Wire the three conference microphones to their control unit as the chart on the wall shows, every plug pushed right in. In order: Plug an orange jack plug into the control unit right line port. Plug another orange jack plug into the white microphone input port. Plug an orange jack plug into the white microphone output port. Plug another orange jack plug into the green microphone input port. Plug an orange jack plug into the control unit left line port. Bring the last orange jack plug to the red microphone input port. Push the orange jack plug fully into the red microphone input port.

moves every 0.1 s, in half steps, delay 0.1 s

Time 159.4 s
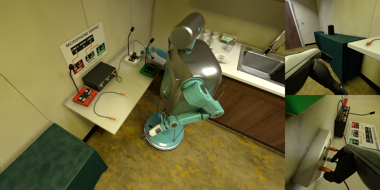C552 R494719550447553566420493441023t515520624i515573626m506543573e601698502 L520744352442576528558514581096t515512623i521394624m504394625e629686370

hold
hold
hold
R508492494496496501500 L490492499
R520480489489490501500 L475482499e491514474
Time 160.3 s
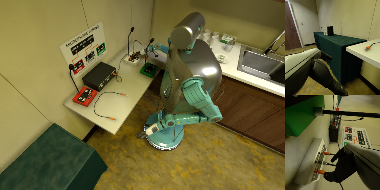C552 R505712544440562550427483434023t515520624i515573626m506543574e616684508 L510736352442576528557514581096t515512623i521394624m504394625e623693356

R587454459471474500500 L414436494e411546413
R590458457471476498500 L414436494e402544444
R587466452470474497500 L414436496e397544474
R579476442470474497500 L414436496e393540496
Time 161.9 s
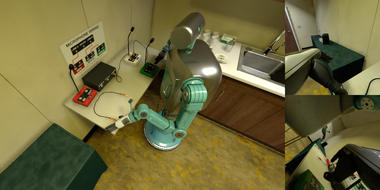C552 R542703499446576464463440429023t515520624i515573626m506543574e632669497 L467704348442576528557514581096t515512623i521394624m504394625e572708342

hold
hold
B500501499
B501502493
L500500500 B501505480
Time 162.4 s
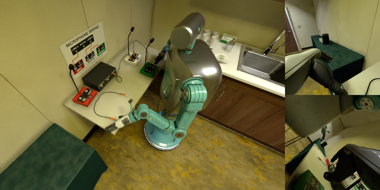C552 R544703499446576465462440429023t515520624i515573626m506543574e632669496 L466704349442576529559514580096t515512623i521394624m504394625e571708342

B502509466
B503513453
B505515443
B506517435
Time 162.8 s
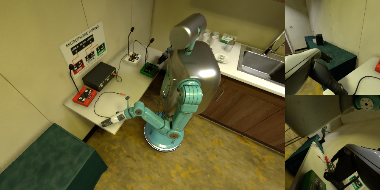C552 R553703499441576472454440435023t515520624i515573626m506543574e641669485 L457704360447576536568514572096t515512623i521394624m504394625e560708340

B506518429
B506519427
B505519428
B505518432
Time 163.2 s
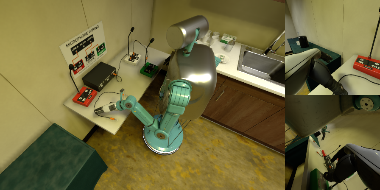C552 R569703496437576486440440446023t515520624i515573626m506543574e652669463 L445704382456576547582514555096t515512623i521394624m504394625e541708340

B505516438
B504514447
B503511458
B502507471
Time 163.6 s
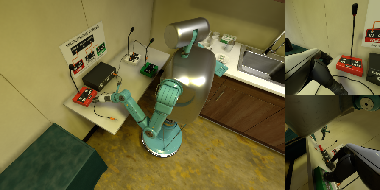C552 R580703492435576496432440457023t515520624i515573626m506543574e657669446 L439704399464576554590514541096t515512623i521394624m504394625e527708342

B501503485
hold
hold
hold
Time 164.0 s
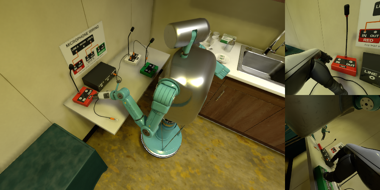C552 R582703491435576498431440459023t515520624i515573626m506543574e657669443 L439704403466576555591514539096t515512623i521394624m504394625e525708343

L500500500
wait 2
R488500505497502497500
R471500512492504493500
R449500525484508489500
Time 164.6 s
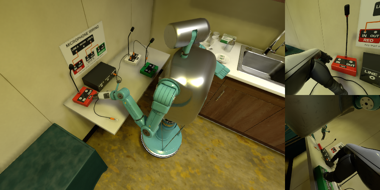C552 R580703492436577497430441460023t515520624i515573626m506543574e657670445 L439704403466576555591514539096t515512623i521394624m504394625e525708343

R431500536481512486500e496526565
R417502549480514484500e484542585
R410500557478514481500e481536607
R409498563478514481500e478522627
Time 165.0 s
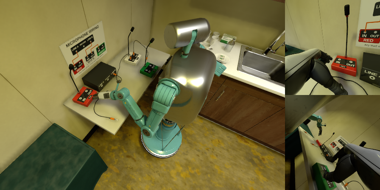C552 R566704500445583491421444474023t515520624i515573626m506543574e655677463 L439704403466576555591514539096t515512623i521394624m504394625e525708343

R410500565478514483500e471508633
R413502568478514483500
R414504573478514481500
R419508576479514479500
